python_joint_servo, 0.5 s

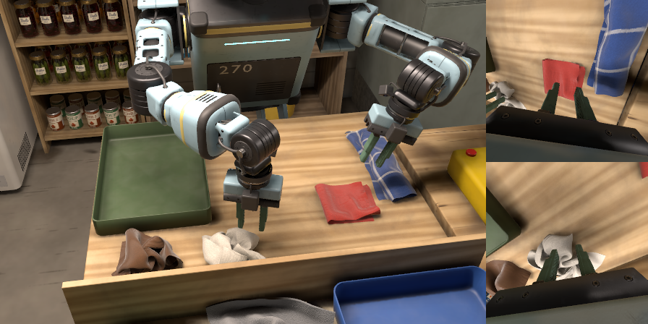R joints 122 8 -90 52 90 -93 62, 645 -87 69, -1 -3 -100, 31 95 -4, 33. L joints 106 48 -64 100 97 -92 41, 524 209 109, -1 -35 -94, 17 92 -34, 30. Torso joints 368. Base. Camera 1397 -199 832, -78 10 -62, 14 99 -1
right.servo_j([2.121, 0.143, -1.565, 0.903, 1.571, -1.628, 1.077])
right.gripper.move(0.033)
left.servo_j([1.856, 0.844, -1.109, 1.746, 1.698, -1.607, 0.716])
left.gripper.move(0.030)
torso.move(0.368)
base.move(0.000, 0.000, 0.000)

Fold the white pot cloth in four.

right.servo_j([2.068, 0.153, -1.583, 0.922, 1.554, -1.579, 1.286])
left.servo_j([1.855, 0.845, -1.109, 1.747, 1.698, -1.607, 0.715])
